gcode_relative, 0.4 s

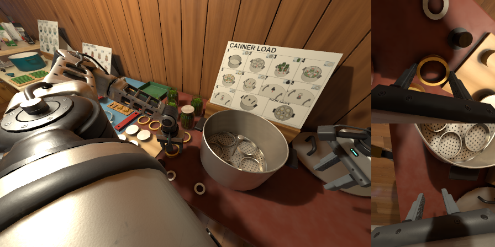R 454 -81 197, 0 0 -100, 80 60 0, 40. L 266 354 21, -1 2 -100, -62 78 2, 72. Base. Head 49 45. Camera 93 60 520, 47 54 -70, 75 -66 0

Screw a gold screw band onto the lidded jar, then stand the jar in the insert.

T2 G91 G1 X14.2 Y6.8 Z71.8 A-0.3 B-0.2 C19.9 S62.2
